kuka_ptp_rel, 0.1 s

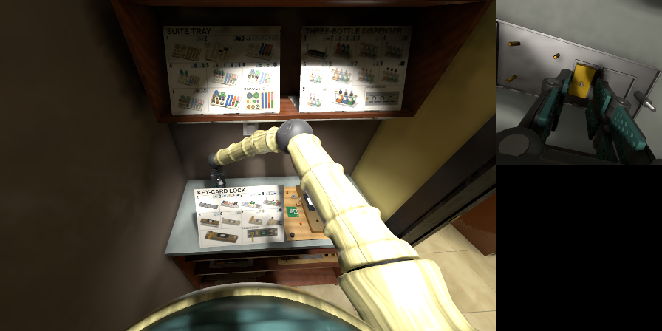R joints 96 -3 45 67 -62 -52 57, 832 138 57, 1 0 -100, 0 100 0, 30. Torso joints 837. Base. Camera 136 -3 844, 76 -4 -65, -5 -100 0

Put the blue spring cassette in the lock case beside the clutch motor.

PTP_REL {A1 1.26, A2 1.72, A3 0.07, A4 1.92, A5 -0.31, A6 0.04, A7 0.85}
GRIP(58.3)
